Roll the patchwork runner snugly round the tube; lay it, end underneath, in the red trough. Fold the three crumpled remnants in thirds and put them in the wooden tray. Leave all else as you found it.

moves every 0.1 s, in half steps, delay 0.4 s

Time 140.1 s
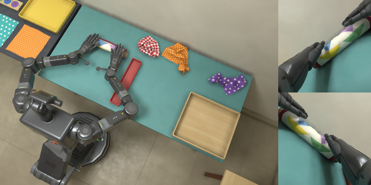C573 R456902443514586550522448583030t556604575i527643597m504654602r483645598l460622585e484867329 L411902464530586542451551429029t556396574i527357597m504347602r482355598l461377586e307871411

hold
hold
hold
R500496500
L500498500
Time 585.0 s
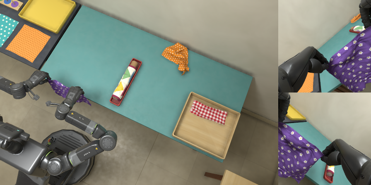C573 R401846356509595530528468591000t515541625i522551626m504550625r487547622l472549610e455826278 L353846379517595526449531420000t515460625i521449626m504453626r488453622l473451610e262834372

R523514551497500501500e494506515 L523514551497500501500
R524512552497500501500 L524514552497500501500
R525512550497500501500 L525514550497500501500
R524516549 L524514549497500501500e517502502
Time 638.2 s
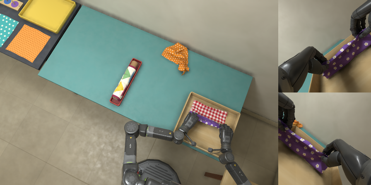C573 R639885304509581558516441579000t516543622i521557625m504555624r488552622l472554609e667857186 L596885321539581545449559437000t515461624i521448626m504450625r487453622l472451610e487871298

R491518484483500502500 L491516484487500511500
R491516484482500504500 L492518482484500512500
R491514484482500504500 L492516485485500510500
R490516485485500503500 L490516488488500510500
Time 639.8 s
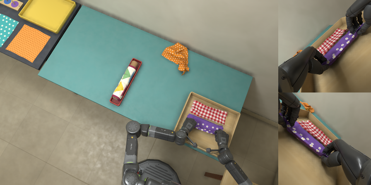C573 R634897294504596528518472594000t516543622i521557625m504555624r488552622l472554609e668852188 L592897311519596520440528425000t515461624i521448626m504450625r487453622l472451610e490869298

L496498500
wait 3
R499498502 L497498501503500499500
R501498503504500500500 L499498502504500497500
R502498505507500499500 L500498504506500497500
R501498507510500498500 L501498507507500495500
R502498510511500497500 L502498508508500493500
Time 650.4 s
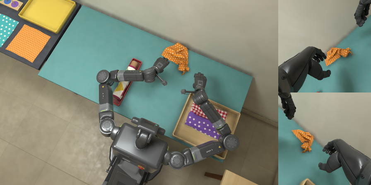C573 R594858379506595531520469593044t514517624i521576626m504577625r488576622l472578610e630835277 L542858404519595525441531425044t515482624i521424625m504424625r487423622l472421610e444848380

L517514493516528504500
L517514493516528504500
L515516492517526507500t500499500
L515518492517526507500
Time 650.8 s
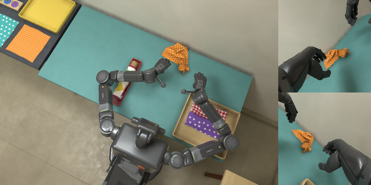C573 R594858379506595531520469593044t514517624i521576626m504577625r488576622l472578610e630835277 L544861403519593530431535436043t515483624i521424625m504424625r487424622l472422610e443850379

L515516492516526504500r500501500l500501500
L515516492516528504500i500501500m500501500
L515516492515526506500i500499500m500501500
L514516494515526506500t500495499i500502500
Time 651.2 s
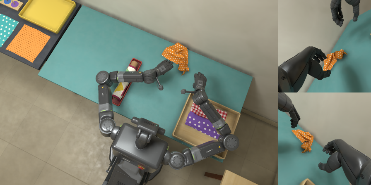C573 R594858379506595531520469593044t514517624i521576626m504577625r488576622l472578610e630835277 L548864403522591536419538454042t515482624i521424625m504425625r487424622l472422610e442852379

L516516495516526504500t500499500i500499500r500501500
L514516494516528504500t500496500i500502500m500501500e497494501
L515516492517528507500t500501500i500499500m500500501l500501500
L515514492517526507500i500501500m500501500
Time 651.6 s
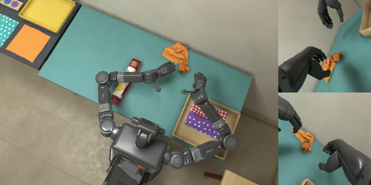C573 R594858379506595531520469593044t514517624i521576626m504577625r488576622l472578610e630835277 L552868402525587542411538474041t515481624i521424625m504425625r487425622l472423610e441853379

L517516493516526504500t500502500i500501500
L517516493516526504500
L514518494515526506500r500501500l500501500
L516520495515528506500t500496500i500501500m500501500
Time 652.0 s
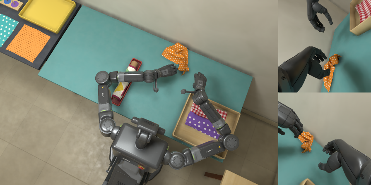C573 R594858379506595531520469593044t514517624i521576626m504577625r488576622l472578610e630835277 L555871401530583546407536496038t515479624i521425625m504426626r487425622l472423610e441852379

L518522496515528506500t500501500i500499500m500501500r500501500
L520522497518528505500t500496500i500502500m500501500
L520524497518526505500t500501500i500501500r500501500l500501500
L520526497515526506500t500496500m500501500
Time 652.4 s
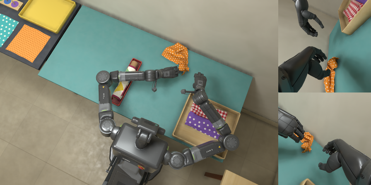C573 R594858379506595531520469593044t514517624i521576626m504577625r488576622l472578610e630835277 L559875400536580549407532516038t515480624i521426625m504427625r487426622l472424610e442852379

L519526499515526506500t500501500i500499500m499500500r500501500
L521524500516526504500i500501500m500501500
L521526500518528505500t500501500r500501500l500501500
L519528499517528507500
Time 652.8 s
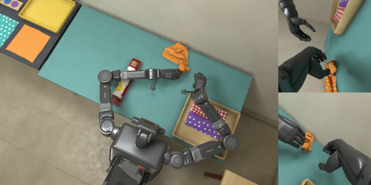C573 R594858379506595531520469593044t514517624i521576626m504577625r488576622l472578610e630835277 L563880400542576550410525537035t515478624i521428625m504428625r487427622l472425610e444850379

L519528499517528507500i500501500
L521526500517526507500t500496500i500501500m500501500
L522526498516526504500t500499500r500501500l501501500
L519522499516524504500t500497500i500501500m500501500
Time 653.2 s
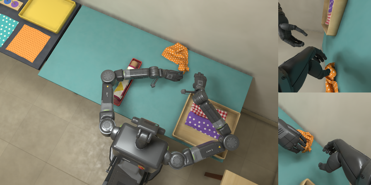C573 R594858379506595531520469593044t514517624i521576626m504577625r488576622l472578610e630835277 L568886400548572550418517555034t515478624i521428625m504429625r487428622l472426610e449850380

L514522499513522505500t500501500
L512514499510518503500
L507510499508512502500
L503504499
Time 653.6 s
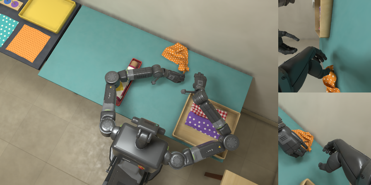C573 R594858379506595531520469593044t514517624i521576626m504577625r488576622l472578610e630835277 L573891400554569548429507570031t515476624i521429625m504429625r487429622l472426610e455854379

L498500499502502501500
hold
hold
hold
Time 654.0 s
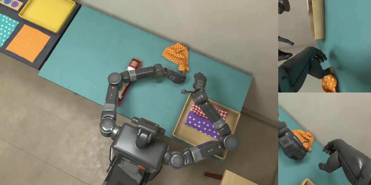C573 R594858379506595531520469593044t515517624i521576626m504577625r488576622l472578610e630835277 L575894400558567547437500578031t515476624i521430625m504430625r487429622l473427610e459858378

L503500499
L506502501e512496499
L512504504
L514506508
L517508507
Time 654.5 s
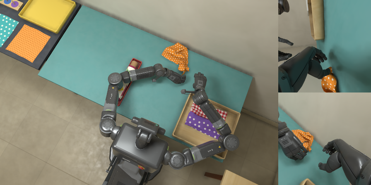C573 R594858379506595531520469593044t514517624i521576626m504577625r488576622l472578610e630835277 L575894400558567547437500578031t515477624i521430625m504430625r487429622l473427610e459858378

L516508509500498500500i500499500
L517506507i500500501
L514504508i500499500l500501500
L513502505t500496500i500502500m500501500
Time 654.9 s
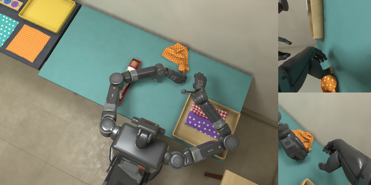C573 R594858379506595531520469593044t514517624i521576626m504577625r488576622l472578610e630835277 L578896401558567547437500578031t515477624i521430625m504430625r487429622l473427610e462858378

L512500507t500499500m500500501r500502500l500501500
L511498506i500501500m500501500r500501500
L509498505
L505500503t500501500
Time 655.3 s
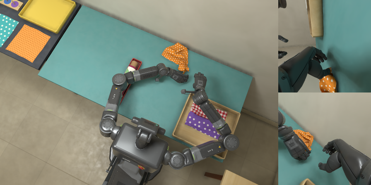C573 R594858379506595531520469593044t514517624i521576626m504577625r488576622l472578610e630835277 L581898403557567547437500577032t515476624i521429626m504430625r487429622l473427610e467860377

L504500500
hold
hold
hold
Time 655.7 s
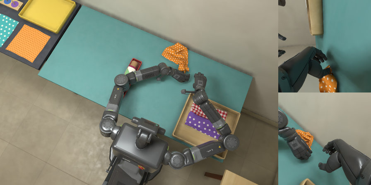C573 R594858379506595531520469593044t514517624i521576626m504577625r488576622l472578610e630835277 L584898404557567547437500577029t515475624i521431625m504431625r488430622l473428610e470860376

L495496502t500499500i500501500r500504500l500504500
Lt500494499i500503499m500501499r500506500l500506500
L496496503t500496500i500504500m500504500r500503500l500503500
L496496503t500498500i500501500m500501500r500503500l500503499
hold
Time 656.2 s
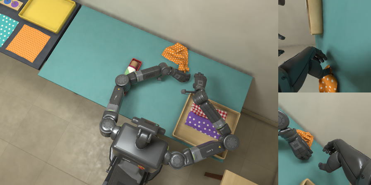C573 R594858379506595531520469593044t514517624i521576626m504577625r488576622l472578610e630835277 L585898404557567547437500577030t515476624i521431625m504431625r488430622l473428610e471860375

L495498502t500497500i500504500m500504500r500504500l500504500
L495498502i500504500
L495496502t500496500i500504500m500504500r500504500l500504500
L496496503t500497500i500504500m500505500
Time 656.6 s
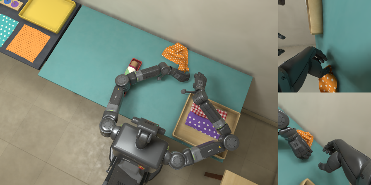C573 R594858379506595531520469593044t514517624i521576626m504577625r488576622l472578610e630835277 L584898405557567547437500577023t515472624i521434625m504433625r488435622l473433609e471860375

L496496503t500497500i500504500r500504500l500504500
L495498502t500497500i500505500m500505500
Lt500496500i500505500m500505500r500504500l500505500
L495498502i500505500m500505500r500505500l500505500
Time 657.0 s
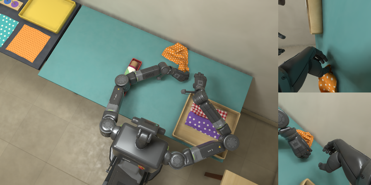C573 R594858379506595531520469593044t514517624i521576626m504577625r488576622l472578610e630835277 L584898406557567547437500577016t515469624i521437625m504437625r488439622l472437609e471860375

L495496502t500496500i500505500m500505500r500505500l500505500
Lt500496500i500505500m500505500r500504500
Lt500496500i500505499m500505500r500504500l500504500
Lt500496500i500506499m500505500r500505500l500505500
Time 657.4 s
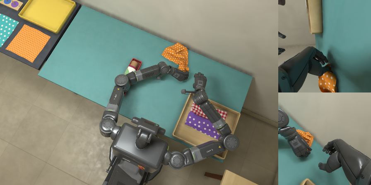C573 R594858379506595531520469593044t514517624i521576626m504577625r488576622l472578610e630835277 L583898406557567547437500577007t515465624i521443625m504443625r488444622l472442609e470861375

Lt500495500m500505500
Lt500494500
Li499502499m500501499
Lt501491497i499505498m500503498
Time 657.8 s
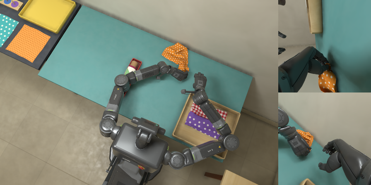C573 R594858379506595531520469593044t514517624i521576626m504577625r488576622l472578610e630835277 L583898407557567547437500577000t515461624i521448626m504449625r487449622l472447609e470861375

Lt501487495i499508497m500505497
Lt501485494i499510496
hold
Lm501505498
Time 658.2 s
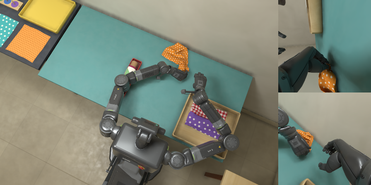C573 R594858379506595531520469593044t514517624i521576626m504577625r488576622l472578610e630835277 L583898407557567547437500577000t515461626i522449626m504451626r487453622l472451609e470861375

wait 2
R499494497502500501500 L496488500498500499500
R499490493501500503500 L494476503495498497500
R502486488502498505500 L490458506490494497500
R501482485502498508500 L488450505488492498500
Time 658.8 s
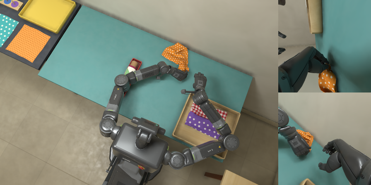C573 R594858379506595531520469593044t514517624i521576626m504577625r488576622l472578610e630835277 L583898407557567547437500577000t515460625i522450625m503452626r487453622l472451609e470861376

R501480485504498509500 L487442507486492497500e491468509
R501480485504498509500 L486444509485492499500e492468507
R501482485502498508500 L486440509483490498500
R500482487502498508500 L486442506481488497500
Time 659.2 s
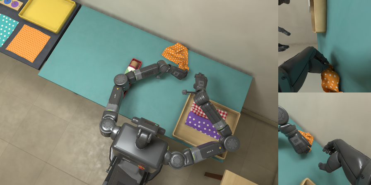C573 R594857378504595531520468593044t515517624i521576626m504577625r488576622l472578610e630835275 L582893407557568545435504576000t515460625i522450625m503452626r487453622l472451609e469859376

R499480488502498508500 L483440507475486496500
R497480489503498506500i500501500r500501500 L483438507473484495500
R497480489502500508500 L483438507471482496500
R497480489502500508500 L482438504471482496500
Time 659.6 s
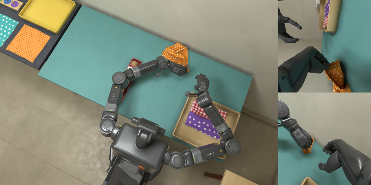C573 R595853375497594534521468592044t515517624i521576626m504577625r488576622l472578610e631835271 L580882409555572541430513571000t515460625i522450625m503452626r487453622l472451609e467853378

R494480490502500508500 L481436506471482496500e484470505
R494480490503498506500l500501500 L481438506471482496500e486468504
R494480490502498508500 L481436506471482496500e485468503
R494480490502498508500 L481436506472482494500e487476502
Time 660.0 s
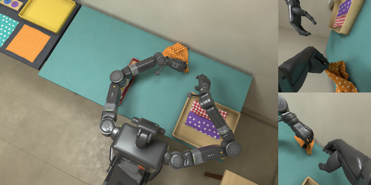C573 R595850373492593535522467592045t515517624i521577626m504577625r488577622l472578610e632835268 L577871410553578533424528558000t515460625i522450625m503452626r487453622l472451609e464849379

R494482490502500508500 L482438504472484494500e487476502
R494480490503500506500t500499500m500501500 L482438504472484494500e487472502
R494482490502498508500 L479440505471482496500
R494482490502498508500 L481438506471482496500
